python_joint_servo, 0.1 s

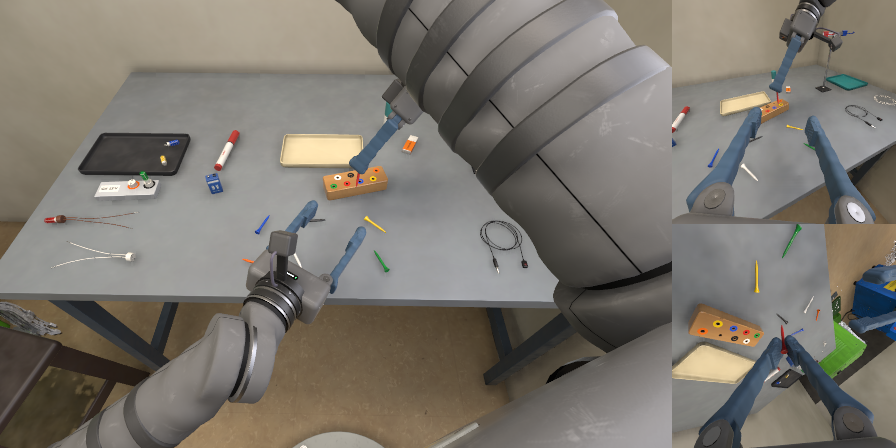R joints 110 -12 131 95 51 108 32, 531 -277 138, 5 61 -79, -65 62 44, 4. L joints 27 18 -72 126 150 60 17, 411 -169 150, 64 -73 -24, -77 -61 -19, 70. Camera 107 -38 588, 55 -25 -80, -41 -91 0
right.servo_j([1.924, -0.217, 2.292, 1.653, 0.887, 1.881, 0.567])
right.gripper.move(0.004)
left.servo_j([0.465, 0.316, -1.260, 2.202, 2.626, 1.050, 0.292])
left.gripper.move(0.070)

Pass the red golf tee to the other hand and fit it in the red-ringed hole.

right.servo_j([1.920, -0.269, 2.282, 1.622, 1.018, 1.732, 0.414])
right.gripper.move(0.000)
left.servo_j([0.466, 0.317, -1.260, 2.202, 2.627, 1.049, 0.292])
